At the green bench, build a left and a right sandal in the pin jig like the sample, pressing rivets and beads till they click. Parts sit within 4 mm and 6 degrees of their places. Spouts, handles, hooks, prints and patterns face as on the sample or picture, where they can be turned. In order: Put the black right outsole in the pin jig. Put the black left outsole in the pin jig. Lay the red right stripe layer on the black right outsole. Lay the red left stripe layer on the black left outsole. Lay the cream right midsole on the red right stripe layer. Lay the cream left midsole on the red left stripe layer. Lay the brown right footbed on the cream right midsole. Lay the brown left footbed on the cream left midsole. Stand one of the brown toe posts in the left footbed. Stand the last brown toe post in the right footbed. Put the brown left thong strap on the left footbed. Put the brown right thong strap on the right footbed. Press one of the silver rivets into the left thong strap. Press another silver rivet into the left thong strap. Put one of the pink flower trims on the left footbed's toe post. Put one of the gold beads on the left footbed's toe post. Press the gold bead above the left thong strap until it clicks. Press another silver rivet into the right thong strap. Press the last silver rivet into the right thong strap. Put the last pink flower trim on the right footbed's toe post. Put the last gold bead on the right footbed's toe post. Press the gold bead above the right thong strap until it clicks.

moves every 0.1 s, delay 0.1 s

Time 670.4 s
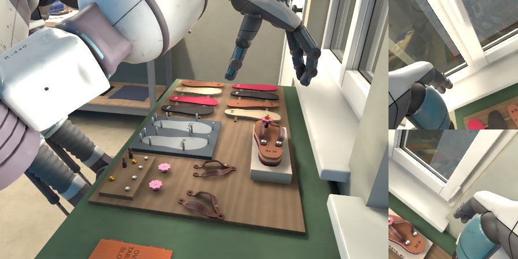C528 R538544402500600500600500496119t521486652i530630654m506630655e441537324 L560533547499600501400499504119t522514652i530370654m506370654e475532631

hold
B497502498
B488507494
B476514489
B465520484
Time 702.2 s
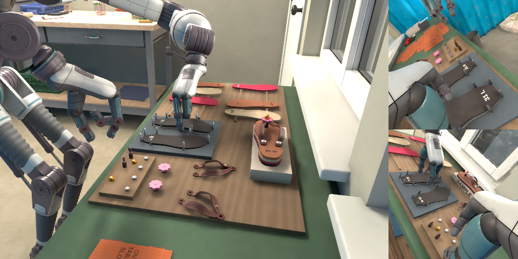C528 R448580403500600500594500534011t522535653i523581655m508555593e323499348 L491604468500600500520500598039t521483653i521401655m509446586e473546603

Lt500505500i500495500m500500502
Lm500500505
Lm500500505
Lm500500504
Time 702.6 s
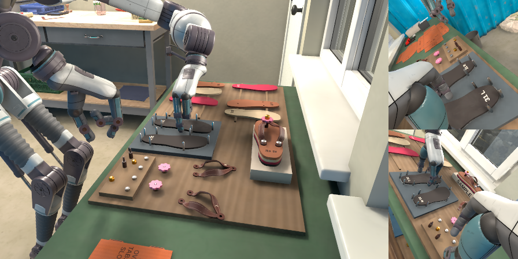C528 R448580403500600500594500534011t522535653i523581655m508555593e323499348 L491604468500600500520500598046t521487653i521397655m509446589e473546603

Lm500500503
hold
hold
L501493501e502494501
L502485503e503489503
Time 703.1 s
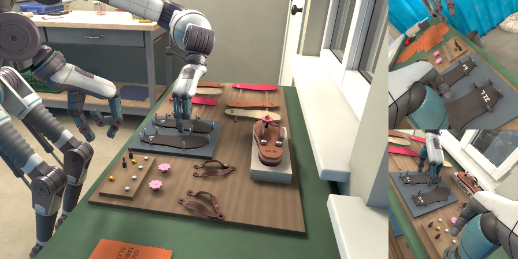C528 R448580403500600500594500534011t522535653i523581655m508555593e323499348 L491604468500600500520500598046t521488653i521396655m509446593e473545603

L509478511
L516479520t500498500i500501500
L525483531t500494500i500504500
L531491538
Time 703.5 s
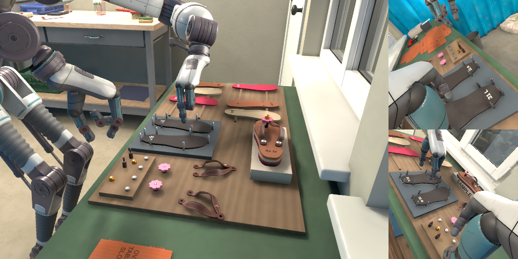C528 R448580403500600500594500534011t522535653i523581655m508555593e323499348 L495596472500600500520500598046t521488653i521396655m509446593e474541606

L534496542i500504500e493492526
L534500542t500497500i500503500e493492525
L534499541501499500500t501491499i501510499m500500497e493493522
L534501541501499500500t500499500i500502500m500499500e493495520
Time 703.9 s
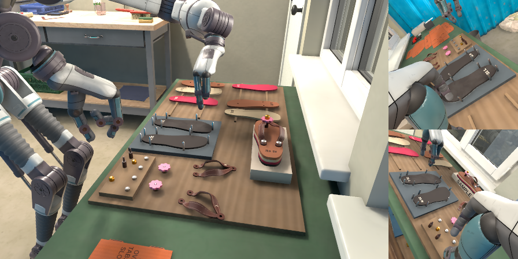C528 R448580403500600500594500534011t522535653i523581655m508555593e323499348 L509594491500600499520501598037t521481653i521402655m509446593e470537619

L534500542t500502500i500498500e493495518
L534500542m500500502e493496516
L534500541i500498500e494495514
L534501541e496495511
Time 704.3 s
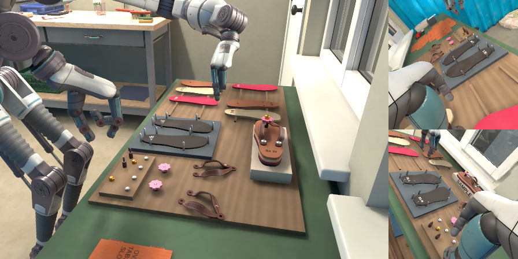C528 R448580403500600500594500534011t522535653i523581655m508555593e323499348 L523594509500600500519501598037t521481653i521402655m509446593e467536626

L534500541e497495509
L535499542
L534500542
L534501541
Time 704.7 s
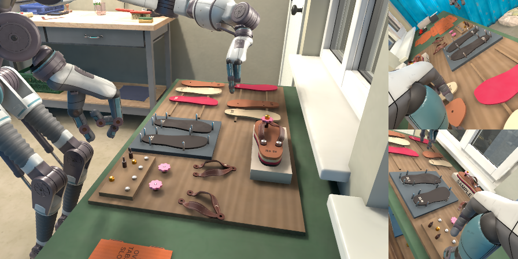C528 R448580403500600500594500534011t522535653i523581655m508555593e323499348 L535594524500600499519501598037t521481653i522402655m509446593e466534629

L534500541501499499500e501494502
L534501541e502493500
L533501541e504495496
L531504538e505497492
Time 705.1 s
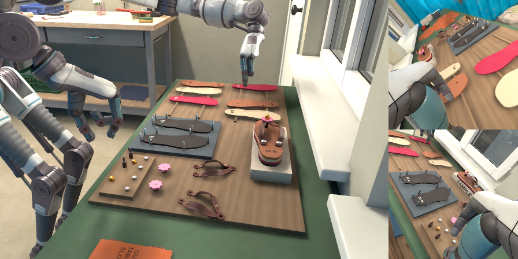C528 R448580403500600500594500534011t522535653i523581655m508555593e323499348 L551594544500600500518500598037t521481653i522402655m509446593e466533629

L527509532e505499491
L521514525e505502490
L512516515e503504492
L506514506e501504495
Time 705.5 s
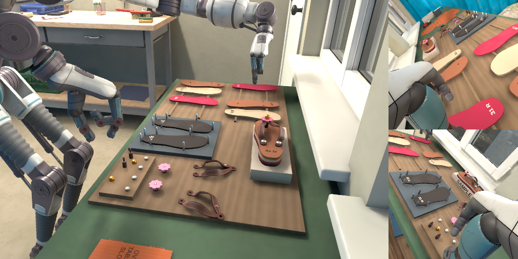C528 R448580403500600500594500534011t522535653i523581655m508555593e323499348 L561598557500600500518500598037t521481653i522402655m509446593e468533625

L502509501
L500504500
hold
hold
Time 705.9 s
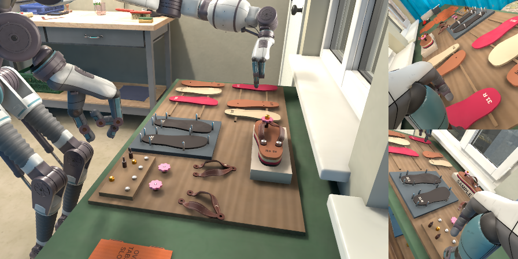C528 R448580403500600500594500534011t522535653i523581655m508555593e323499348 L561601558500600500518500598037t521481653i522402655m509446593e469534624

L499504500499499500500
L498508499498499501500
L498510499
L499509500
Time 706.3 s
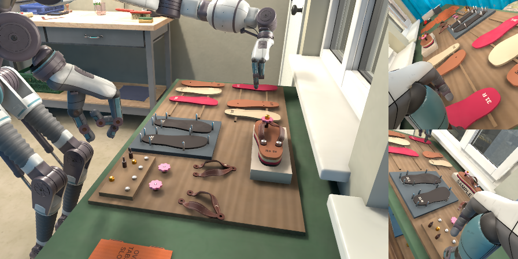C528 R448580403500600500594500534011t522535653i523581655m508555593e323499348 L561603557500600499517501598037t521481653i522402655m509446593e468535624

L500509500
L500508500
hold
hold
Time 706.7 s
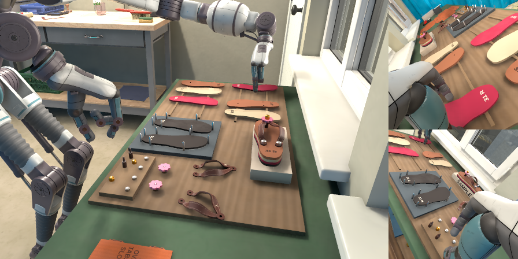C528 R448580403500600500594500534011t522535653i523581655m508555593e323499348 L561607557499600498517502598037t521481653i522402655m509446593e468537623

L500501500
Lt500496500i500504500
Lt500493500i500507500
Lt500490500i501510500
Lt500498500i500502500
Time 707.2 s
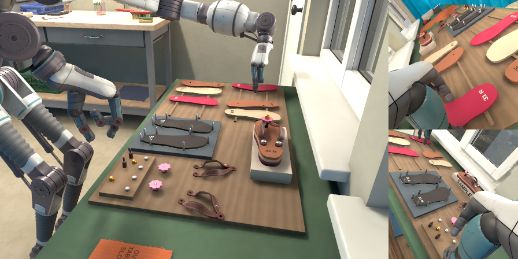C528 R448580403500600500594500534011t522535653i523581655m508555593e323499348 L561607557500600499517501598035t521480653i521405655m509446593e468537623

Lt500496499i500503499m500500497
Lm500500496
Lt501494499i501506499
Lm500500496
